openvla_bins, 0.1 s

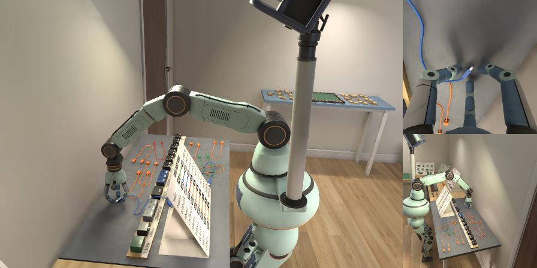R -373 285 1336, -3 91 41, -94 -17 30, 34, tips 0 -25 147, 21 13 146, -21 12 147. Base. Camera 843, 4 -91 -41

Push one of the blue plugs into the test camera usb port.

128 122 125 128 128 128 60 128 128 128 128 128 128 128 128 128 128 128 128
